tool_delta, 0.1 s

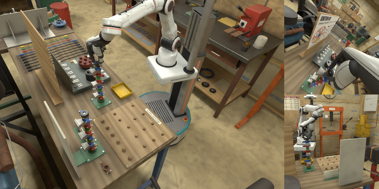R -211 656 901, -1 100 0, -67 0 74, 16, tips 12 41 176, 24 92 178, 9 64 89, -15 61 80, -31 59 73. Base. Camera 983, 5 71 71, 100 -8 0

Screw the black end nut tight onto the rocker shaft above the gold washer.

R499500501500500500505t501494500i500503500m500499502r500499501l501500501 B500500500
